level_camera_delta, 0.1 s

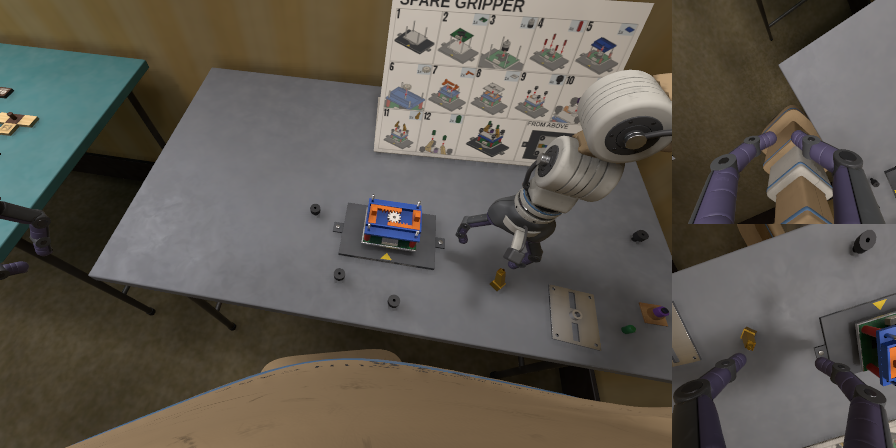R 280 535 253, -4 100 2, -87 -5 50, 79, tips 0 -52 146, 0 44 145. L -423 405 180, 0 100 -1, 63 0 78, 16, tips 0 17 146, 0 -16 146. Base. Head -5 60. Camera 621, 0 87 50, 100 0 0

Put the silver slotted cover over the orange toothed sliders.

R547512474499516499481t500508499i500488486 L501500500500500500501t500499500 B500500500
